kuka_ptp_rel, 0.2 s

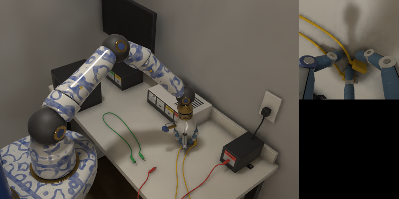R joints -4 62 -41 89 50 42 -84, 548 -230 16, 5 -10 -99, 89 46 0, 27, tips 0 -22 146, 19 11 146, -18 11 146. Torso joints 529. Base. Camera -365 -647 1000, 66 44 -61, 59 -81 4

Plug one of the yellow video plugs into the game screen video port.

PTP_REL {A1 0.30, A2 0.49, A3 0.28, A4 -0.43, A5 0.08, A6 -0.13, A7 0.03}
GRIP(27.8)
